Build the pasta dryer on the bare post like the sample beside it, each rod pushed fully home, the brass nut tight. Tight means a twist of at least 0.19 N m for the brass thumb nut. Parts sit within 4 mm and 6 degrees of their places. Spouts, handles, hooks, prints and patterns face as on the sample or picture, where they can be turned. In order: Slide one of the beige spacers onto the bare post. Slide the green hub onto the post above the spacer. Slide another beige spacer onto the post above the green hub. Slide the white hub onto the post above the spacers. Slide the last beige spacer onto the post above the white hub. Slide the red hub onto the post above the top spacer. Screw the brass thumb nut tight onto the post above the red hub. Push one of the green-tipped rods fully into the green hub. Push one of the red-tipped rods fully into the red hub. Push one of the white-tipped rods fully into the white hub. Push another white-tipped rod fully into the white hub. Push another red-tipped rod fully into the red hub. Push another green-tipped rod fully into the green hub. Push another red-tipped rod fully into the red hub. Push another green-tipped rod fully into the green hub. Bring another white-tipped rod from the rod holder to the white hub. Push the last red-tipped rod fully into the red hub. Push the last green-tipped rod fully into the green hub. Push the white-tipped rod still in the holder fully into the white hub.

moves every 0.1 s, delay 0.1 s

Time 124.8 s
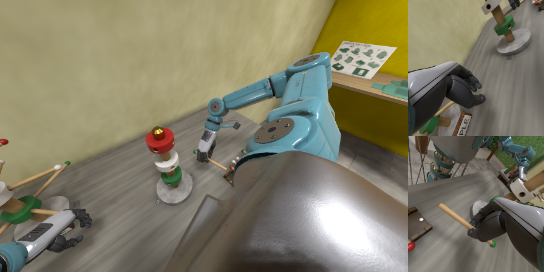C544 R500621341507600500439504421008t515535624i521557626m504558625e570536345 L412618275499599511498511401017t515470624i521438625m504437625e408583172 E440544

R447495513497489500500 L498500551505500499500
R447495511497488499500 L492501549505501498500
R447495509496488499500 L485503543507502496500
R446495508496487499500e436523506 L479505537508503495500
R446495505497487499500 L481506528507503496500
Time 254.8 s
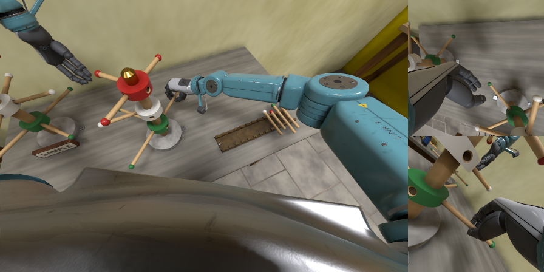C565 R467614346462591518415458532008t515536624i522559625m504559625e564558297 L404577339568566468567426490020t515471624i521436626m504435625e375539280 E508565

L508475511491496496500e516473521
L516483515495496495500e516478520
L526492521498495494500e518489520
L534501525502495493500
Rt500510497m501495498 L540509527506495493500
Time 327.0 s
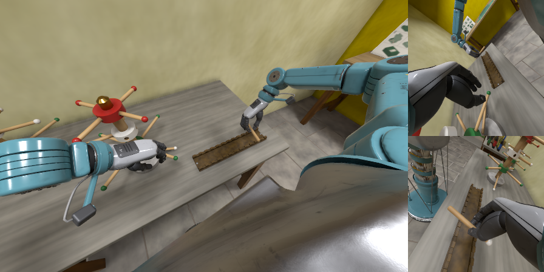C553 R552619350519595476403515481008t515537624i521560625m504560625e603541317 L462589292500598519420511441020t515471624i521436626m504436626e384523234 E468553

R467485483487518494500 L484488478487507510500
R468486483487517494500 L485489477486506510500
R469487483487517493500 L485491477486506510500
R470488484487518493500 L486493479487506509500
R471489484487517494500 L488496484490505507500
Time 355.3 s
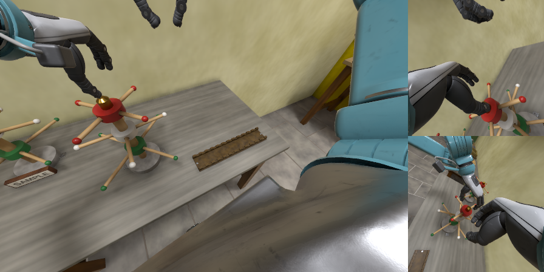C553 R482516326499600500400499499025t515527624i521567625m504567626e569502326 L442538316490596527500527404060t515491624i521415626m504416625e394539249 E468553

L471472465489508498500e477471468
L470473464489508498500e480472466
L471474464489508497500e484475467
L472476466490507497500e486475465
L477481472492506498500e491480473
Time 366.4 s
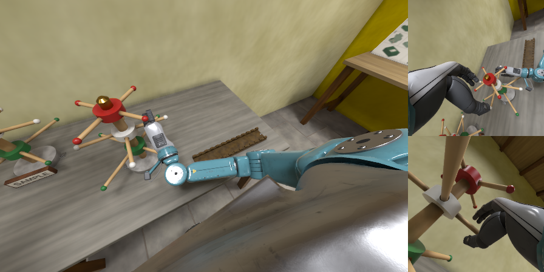C553 R449594335456534583484406530053t515513625i521581626m505581626e547604299 L419517286500600500479500402060t515491624i521415626m504416625e381519224 E468553

hold
hold
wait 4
R503498495e501499501
R508494486e505501499
R512492484499499499500
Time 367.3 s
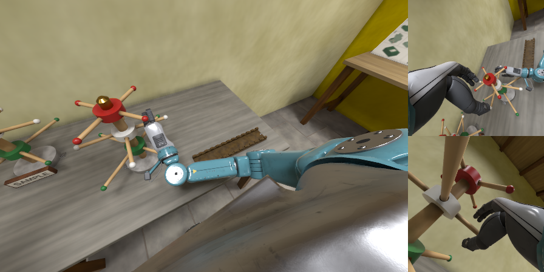C553 R449594334456534583484406530060t515509625i521584626m505584626e547604299 L419517286500600500479500402060t515491624i521415626m504416625e381519224 E468553

R513494491499497497500
R516497505498495495500
R520501518497492491500
R523502527496489489500
R524502533496487488500e547465531
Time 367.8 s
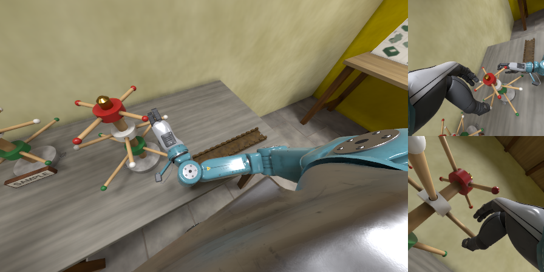C553 R457592333453541578474409531060t515509625i521584626m505584626e559601303 L419516286500600500479500402060t515491624i521415626m504416625e381519224 E468553

R523500533496487488500e544459531
R521497531495488488500
R519492526494488487500
R518484521493489488500
R516477515492490488500
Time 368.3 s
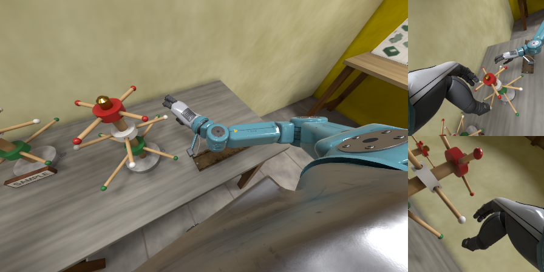C553 R470591350448560561444422529060t515509625i521584626m505584626e583575319 L419516286500600500479500402060t515491624i521415626m504416625e381519224 E468553

R513471510492491487500
R511465506491491487500
R509459501490492488500
R508454496489492488500
R507451492489492487500
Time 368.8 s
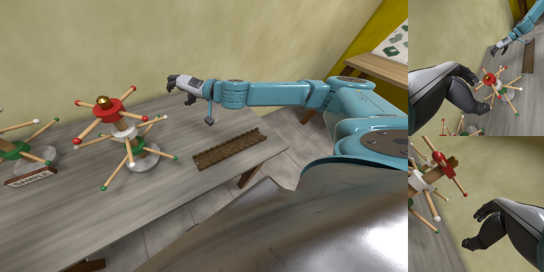C553 R476575353455577544425440528060t515509625i521584626m505584626e589554325 L419516286500600500479500402060t515491624i521415626m504416625e381519224 E468553

R506449490489492487500e496459507
R505448486489492487500
R504448483490491487500
R503450479490489487500
R502453477491489487500
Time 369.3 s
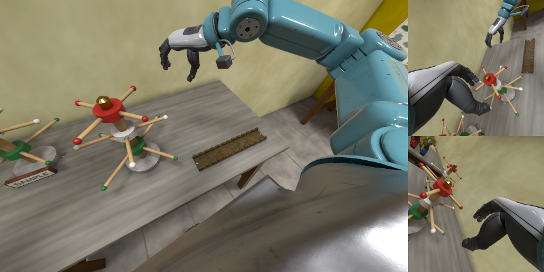C553 R480546346472594521408468524060t515509625i521584626m505584626e583531330 L419517286500600500479500402060t515491624i521415626m504416625e381519224 E468553

R501455474492488487500
R501457472493488487500
R501459472493488487500
R501464475494490488500
R501473481496492491500e477476498
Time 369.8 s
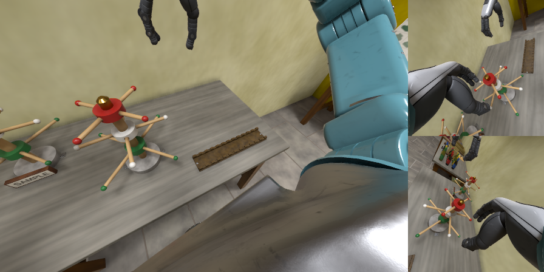C553 R482525332491599505401491507060t515509625i521584626m505584626e569519333 L419517286500600500479500402060t515491624i521415626m504416625e381519224 E468553

R501483488497495495500e487483497
R500492495498498498500
R500498499
R500501500500500500500
hold
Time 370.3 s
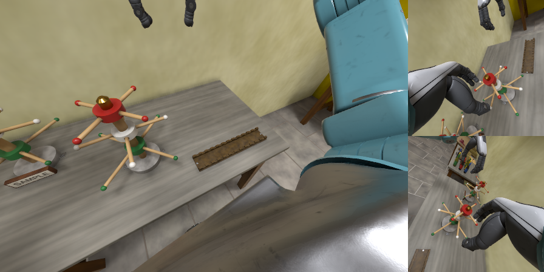C553 R482516326500600500400500499060t515509625i521584626m505584626e563512332 L419516286500600500479500402060t515491624i521415626m504416625e381519224 E468553

hold
hold
hold
hold
hold
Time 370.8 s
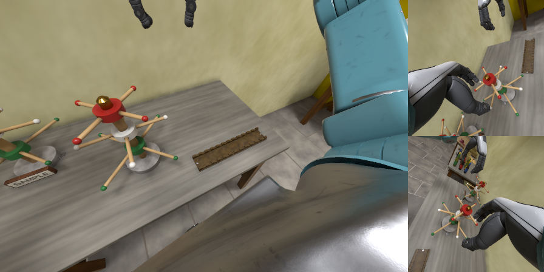C553 R482517326500600500400500499060t515509625i521584626m505584626e563512332 L419516286500600500479500402060t515491624i521415626m504416625e381519224 E468553

hold
hold
hold
hold
hold
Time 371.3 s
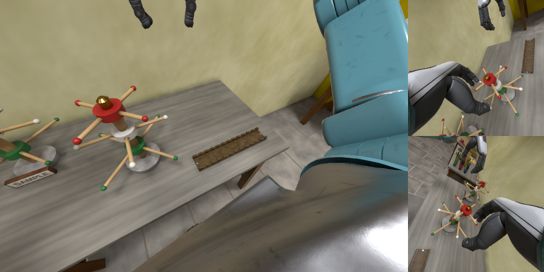C553 R482517326500600500400500499060t515509625i521584626m505584626e563512332 L419516286500600500479500402060t515491624i521415626m504416625e381519224 E468553

done
